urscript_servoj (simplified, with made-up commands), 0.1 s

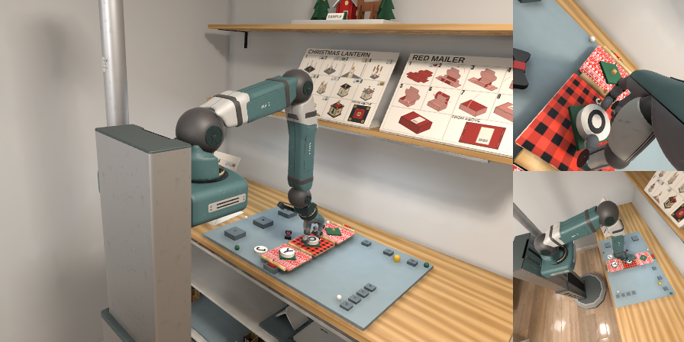R joints 2 67 108 -33 -1, 565 -2 928, 1 -1 -100, 100 -2 1, 27, tips 15 18 106, 17 76 107, 6 45 63. Torso joints 905. Base. Camera -484 -718 1582, 68 66 -30, 71 -70 5
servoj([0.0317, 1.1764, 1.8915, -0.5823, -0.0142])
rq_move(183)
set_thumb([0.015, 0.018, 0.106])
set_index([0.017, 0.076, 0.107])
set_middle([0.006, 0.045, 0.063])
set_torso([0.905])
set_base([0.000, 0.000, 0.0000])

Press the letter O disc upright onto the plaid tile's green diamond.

servoj([0.0314, 1.2063, 1.8661, -0.5814, -0.0150])
rq_move(223)
set_thumb([0.016, 0.032, 0.104])
set_index([0.019, 0.059, 0.101])
set_torso([0.904])
set_base([0.000, 0.000, 0.0001])
